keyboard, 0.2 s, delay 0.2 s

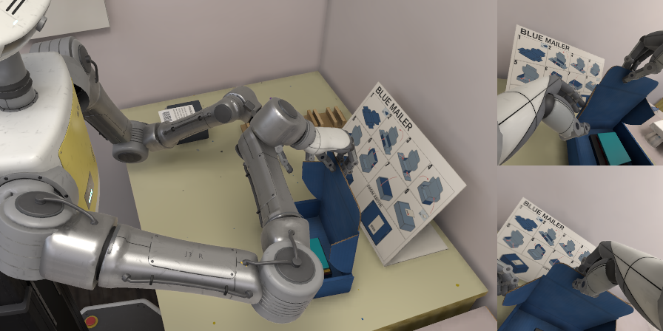R 207 799 797, 23 97 5, 96 -24 17, 0, tips 17 44 134, 26 56 135, 6 57 135, -11 59 131. L 133 894 893, 23 53 -82, -97 3 -25, 33, tips 15 -27 134, 25 -79 136, 7 -73 135, -11 -74 131. Base. Camera 1074, 0 71 71, 100 -1 0

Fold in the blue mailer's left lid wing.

R> thumb 0 0 -1 L> f1 w1 x5 index 0 2 0
